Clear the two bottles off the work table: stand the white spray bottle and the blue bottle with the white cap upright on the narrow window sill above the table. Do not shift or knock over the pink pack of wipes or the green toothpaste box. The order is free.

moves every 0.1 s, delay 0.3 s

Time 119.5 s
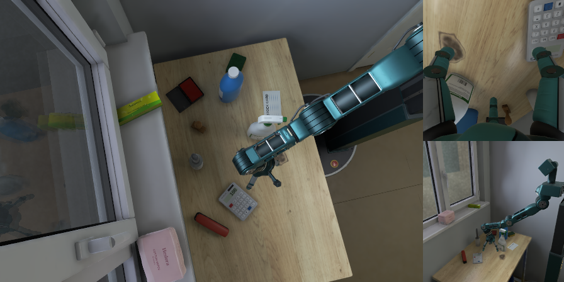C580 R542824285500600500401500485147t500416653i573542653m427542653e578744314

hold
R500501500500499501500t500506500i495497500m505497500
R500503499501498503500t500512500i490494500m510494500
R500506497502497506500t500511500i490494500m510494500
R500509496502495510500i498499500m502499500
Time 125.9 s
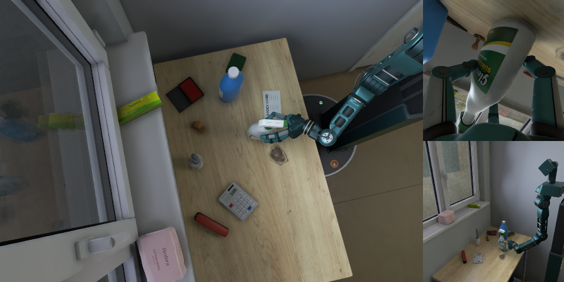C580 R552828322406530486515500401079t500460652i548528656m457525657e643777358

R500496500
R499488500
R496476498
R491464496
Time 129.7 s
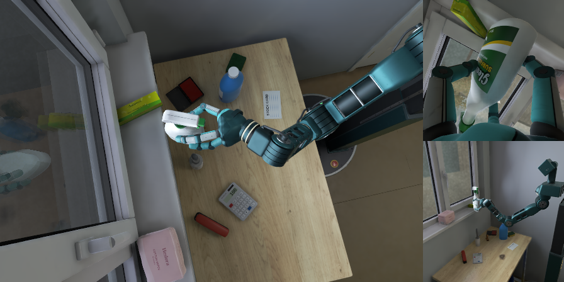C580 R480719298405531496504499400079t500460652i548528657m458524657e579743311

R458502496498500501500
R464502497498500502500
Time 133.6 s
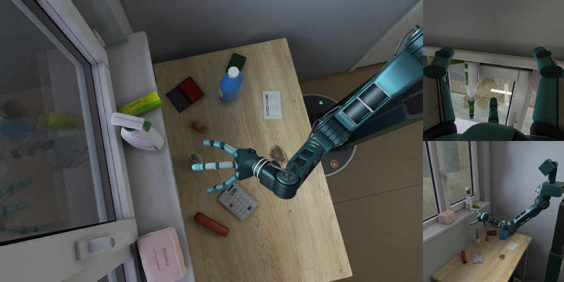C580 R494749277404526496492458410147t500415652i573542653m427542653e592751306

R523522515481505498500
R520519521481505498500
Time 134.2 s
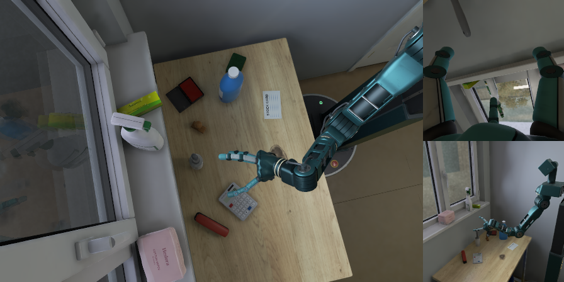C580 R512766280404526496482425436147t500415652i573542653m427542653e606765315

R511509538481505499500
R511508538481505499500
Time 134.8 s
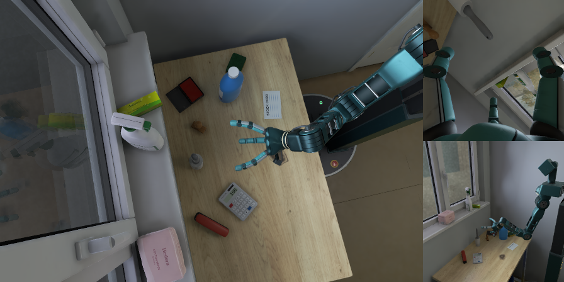C580 R521774302404527496475406475147t500415652i573542653m427542653e617774334

R514511533481506499500
R514512532481505499500
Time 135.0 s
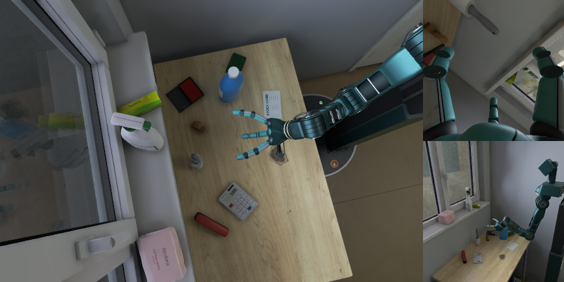C580 R523776310404528495473404490147t500415652i573542653m427542653e622776340

R514512530481505499500
R514512529481506499500
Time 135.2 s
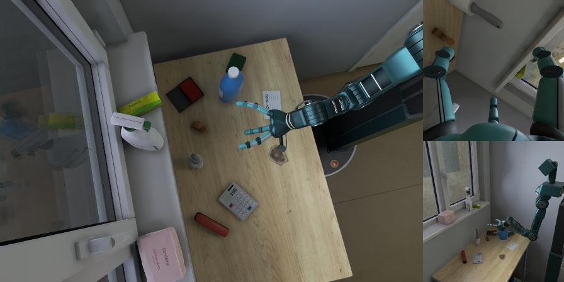C580 R526778317404528495472404504147t500415652i573542653m427542653e628777345

R514513528481506498500
R514514528481506498500
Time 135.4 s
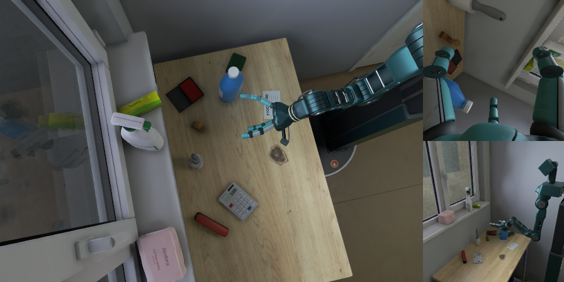C580 R529780324404528495472406519147t500415652i573542653m427542653e635778349

R514514527481506499500
R513515527481505499500
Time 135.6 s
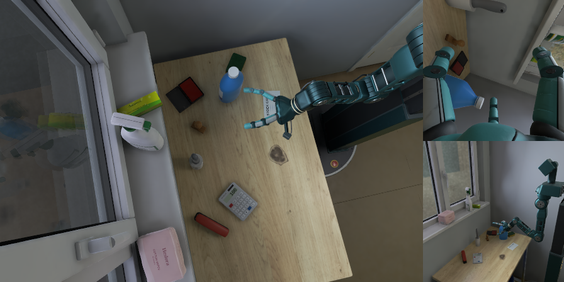C580 R532783330404528495472410533147t500415652i573542653m427542653e641778350

R512515527481505499500
R511514527481506499500
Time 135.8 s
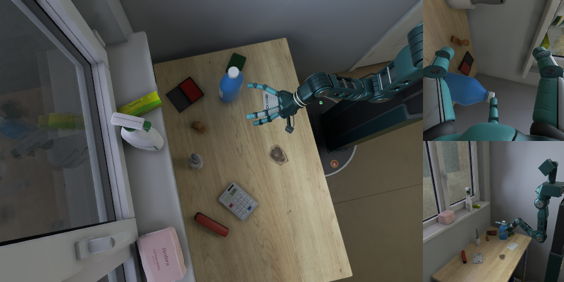C580 R535786336404528495473416547147t500415652i573542653m427542653e647777350

R510514527481506498500
R509515527481506498500
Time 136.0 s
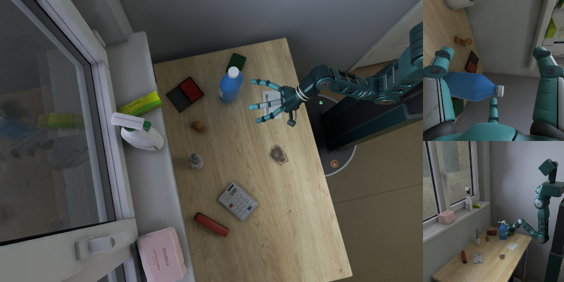C580 R538789341404528495474424559147t500415652i573542653m427542653e652777347

R507515528481506499500
R505515528481506499500
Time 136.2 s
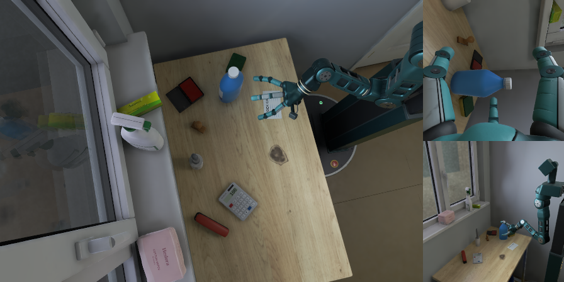C580 R540792347404528495477433570147t500415652i573542653m427542653e654776344

R503515528481506498500
R502515528481506498500
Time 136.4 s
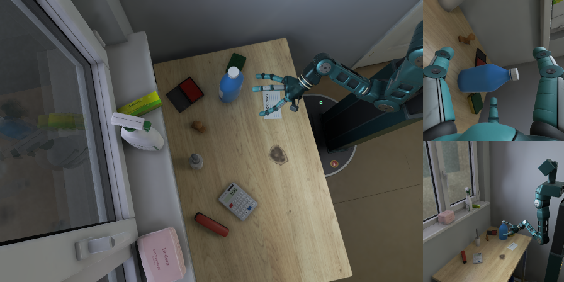C580 R543795353404529495479444580147t500415652i573542653m427542653e653776341

R500516528481506498500
R498517526482505498500
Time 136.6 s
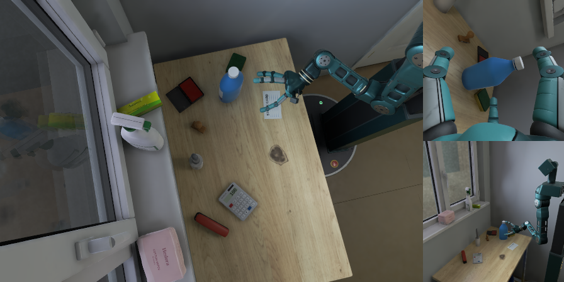C580 R544798359404529495482456588147t500415652i573542653m427542653e650776340

R496517523483505498500
R496515520485504498500
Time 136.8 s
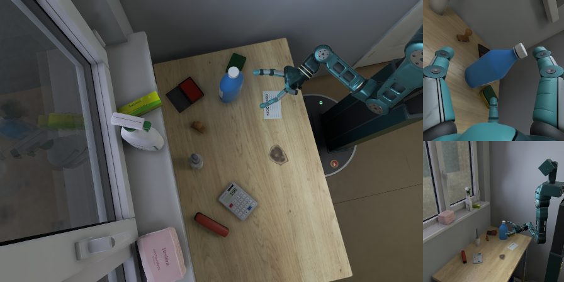C580 R544801365404529495486469594147t500415652i573542653m427542653e646777341

R496511514489503498500
R497507509493502499500
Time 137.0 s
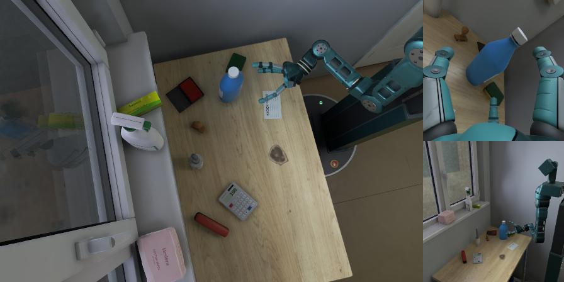C580 R544805370405529494489482598147t500415652i573542653m427542653e642778343

R499504504
R500501501
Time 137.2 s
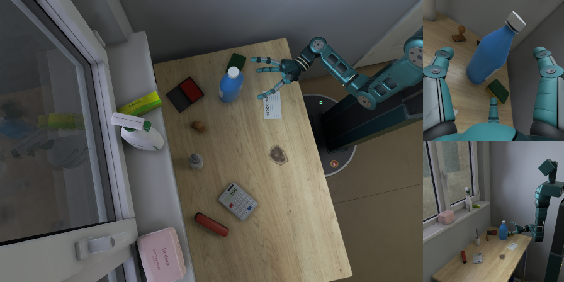C580 R543808375405530494492494599147t500415652i573542653m427542653e639778346

hold
hold
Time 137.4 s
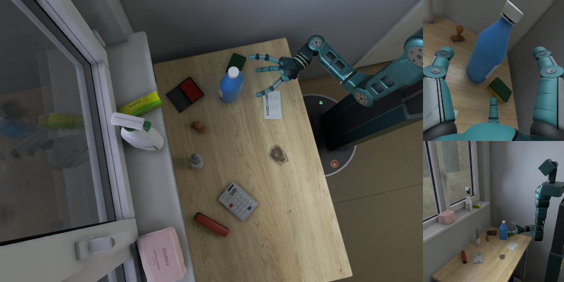C580 R543810377405530494493500600147t500415652i573542653m427542653e637778348

R496501499
R490503498500500499500
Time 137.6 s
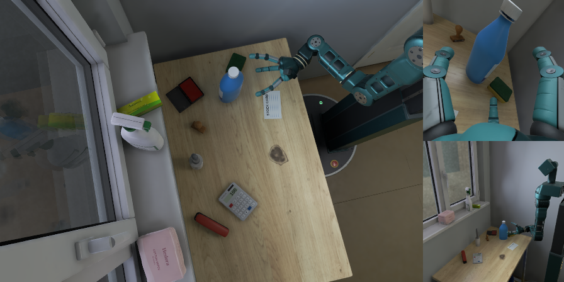C580 R543810377405530494493500600147t500415652i573542653m427542653e637778349

R482506498
R475508497
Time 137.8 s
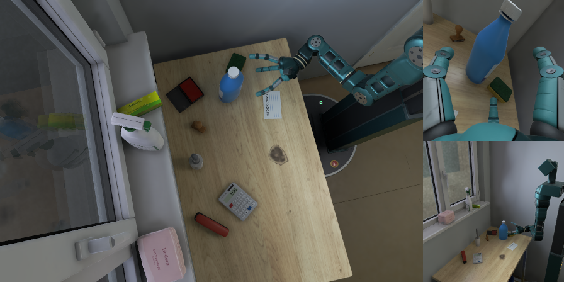C580 R543810377405530494493500600147t500415652i573542653m427542653e637778349

R469510497
R466511498
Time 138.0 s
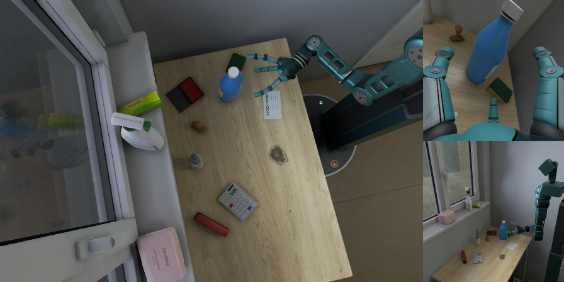C580 R541811377405530494493500600147t500415652i573542653m427542653e636778349

R471510498
R477507498
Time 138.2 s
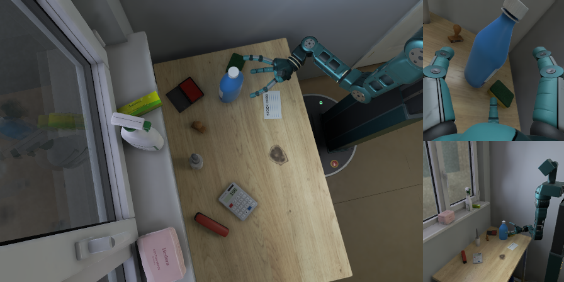C580 R536812376405531494493500600147t500415652i573542653m427542653e634778352

R484505498
R488503499
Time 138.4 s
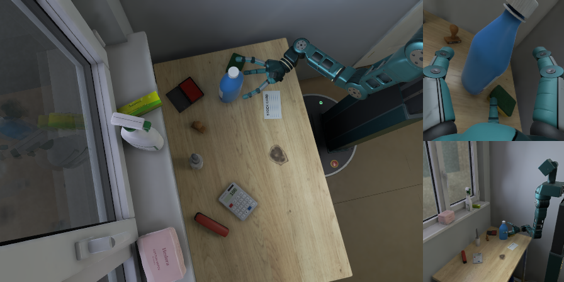C580 R528815376405531494493500600147t500415652i573542653m427542653e629777355

R494502500500500499500
hold
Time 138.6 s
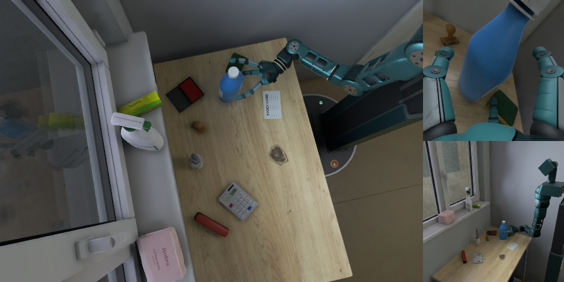C580 R523816375405531494493500600147t500415652i573542653m427542653e626777358

hold
hold
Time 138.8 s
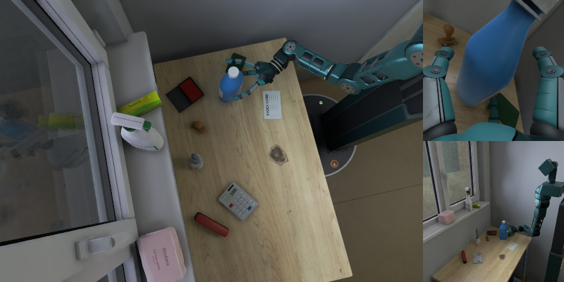C580 R521817375405531494493500600147t500415652i573542653m427542653e624776359

Rt500502500i497498500m505497501
Rt500520506i484490505m516490505
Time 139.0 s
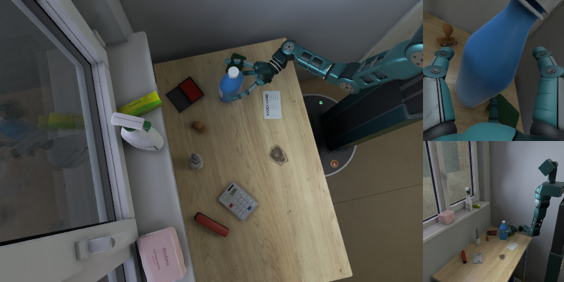C580 R520817375405531494493500600147t500415652i573542653m427542653e623776359

Rt500524507i484490505m516490505
Rt500524506i483490504m517490504
Rt500528502i483490502m517490502
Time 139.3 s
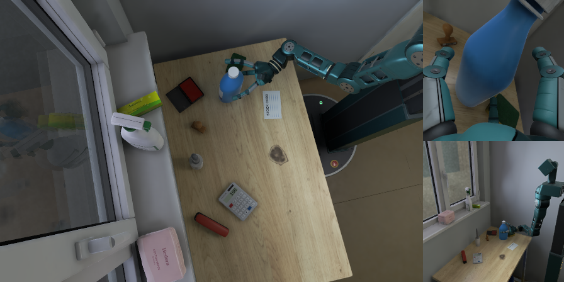C580 R520817375405531494493500600147t500417653i571541653m430541653e623776359

Rt500528501i483490501m517490501
Rt500529500i483490500
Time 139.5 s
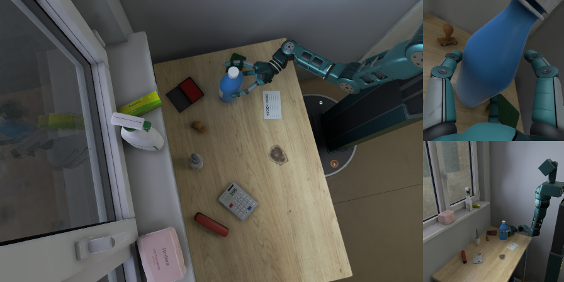C580 R520817375405531493493500600120t500432658i559534657m441534657e623776359

Rt500526500i483490499
Rt500524500i484491499m518489502
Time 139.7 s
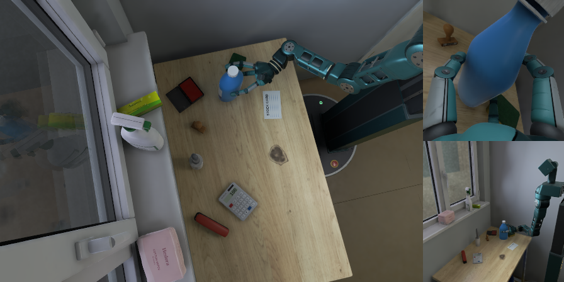C580 R520817375405531494493500600108t500437659i550529658m442533657e623776359

R500501500i484491498
hold
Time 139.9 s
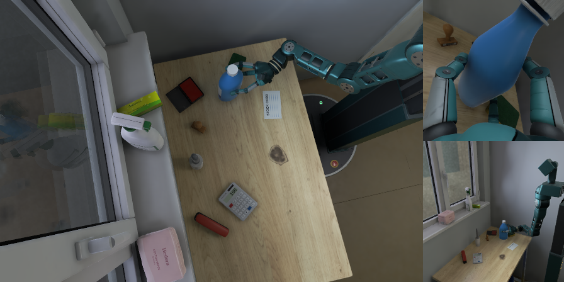C580 R520817375405531494493500600102t500439659i544525658m442533657e623776359

hold
R500496501
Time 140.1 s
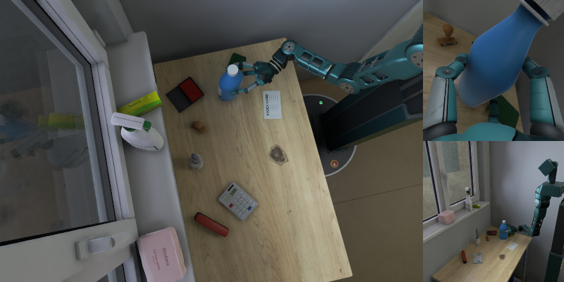C580 R520817375405531494493500600102t500439659i543525658m442534657e623776359

R500489501
R498478500
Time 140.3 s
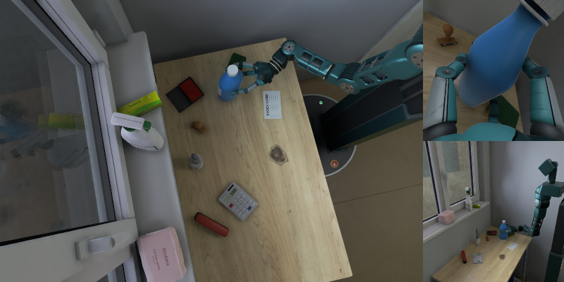C580 R520817375405531494493500600102t500439659i543525658m442534657e623776359

R494465499
R489453496
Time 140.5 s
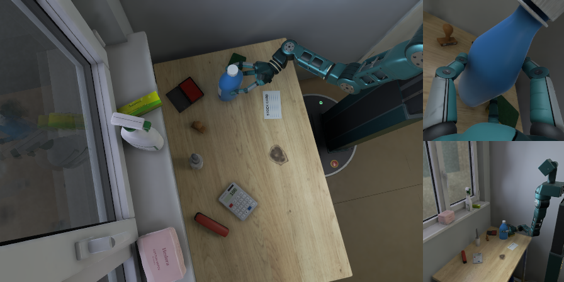C580 R520817375406532494494500600102t500439659i543525658m441534657e623776359

R484448494
R479447493
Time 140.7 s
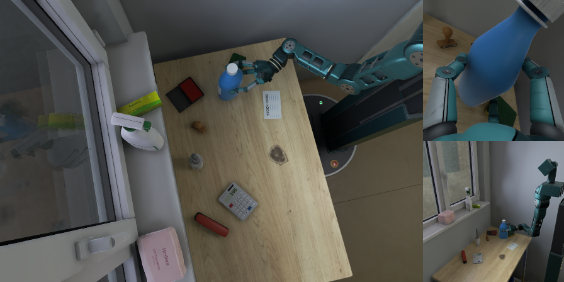C580 R519812375406533494494500600102t500439659i543525658m441534657e624777358

R477449493500499502500
R477448493
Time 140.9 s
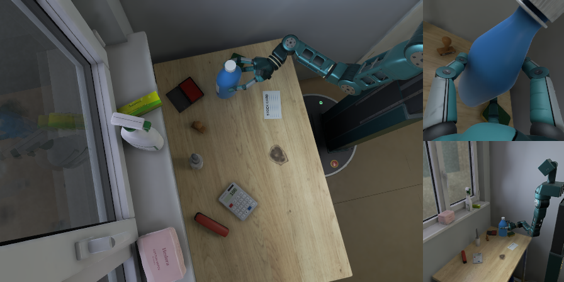C580 R516803374406533494494500600102t500439659i543525658m441534657e624777358

R478448493
R479449492499499501500
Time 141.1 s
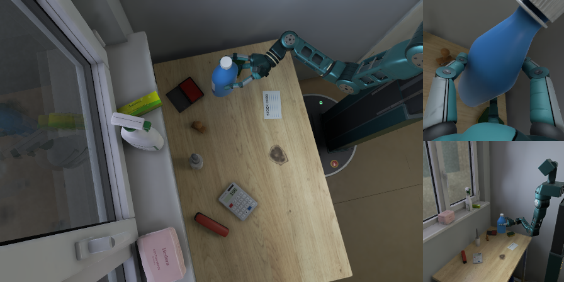C580 R512793373406533494493500600102t500439659i543525658m441534657e622776359

R479448492
R478448492
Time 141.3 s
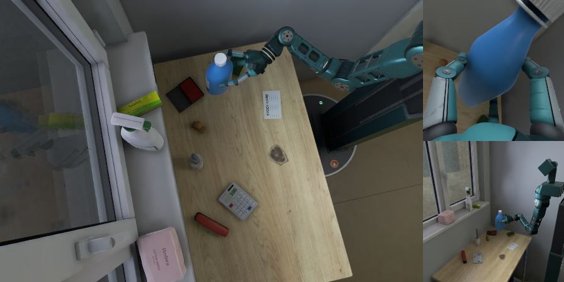C580 R506783371406532493493499600102t500439659i543525658m441534657e618775360

R478448492
R479449492
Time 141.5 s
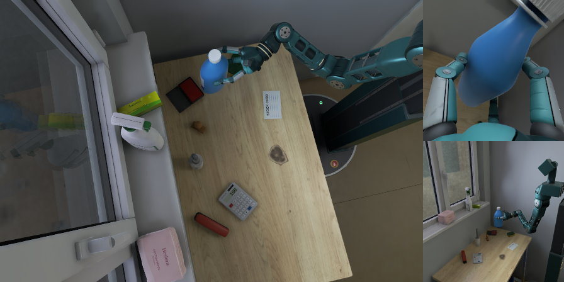C580 R501772370406533493492500600102t500439659i543525658m441534657e612773362

R479449492
R479449492
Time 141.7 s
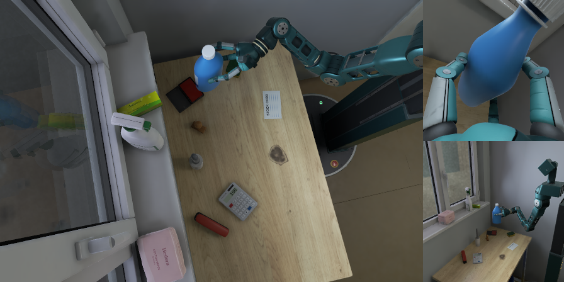C580 R496762368406533492492500600102t500439659i543525658m441534657e606771364

R479448492
R480448492
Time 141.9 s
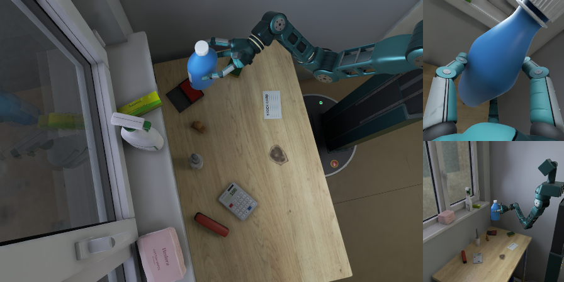C580 R491752366406533492492500600102t500439659i543525658m441534657e599768366

R480448492500499501500
R480447492
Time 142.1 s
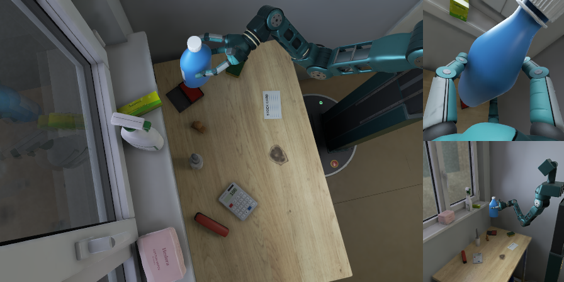C580 R486742365406532492492500600102t500439659i543525658m441534657e592763367

R480449492
R481454492499500502500
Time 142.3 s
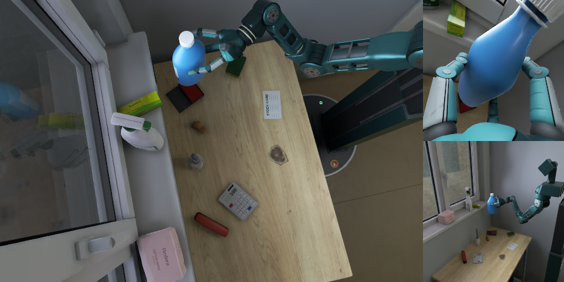C580 R482732363406533492492500600102t500439659i543525658m441534657e584758368

R483460494
R487472496
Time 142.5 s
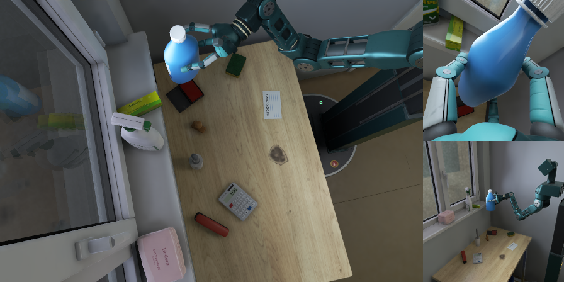C580 R477722361406533492491499600102t500439659i543525658m441534657e577750369

R491482498
R496491499
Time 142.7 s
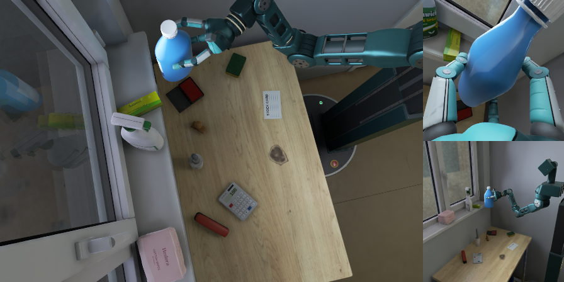C580 R472713360406532491491500600102t500439659i543525658m441534657e571743369

hold
hold
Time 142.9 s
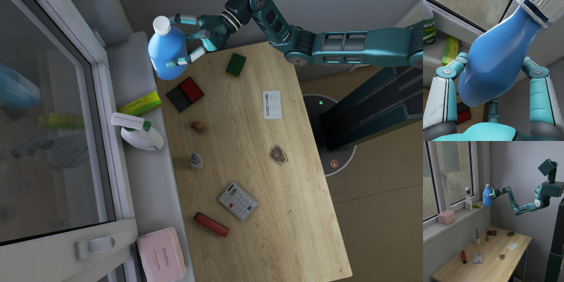C580 R469709359406532491491500600102t500439659i543525658m441534657e567738369

hold
hold
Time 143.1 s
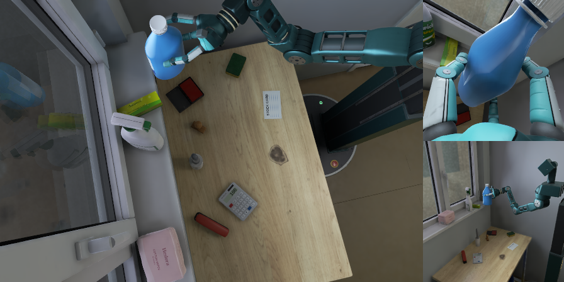C580 R468708359406532492491500600102t500439659i543525658m441534657e566737369

R504496500499500501500
R505495500
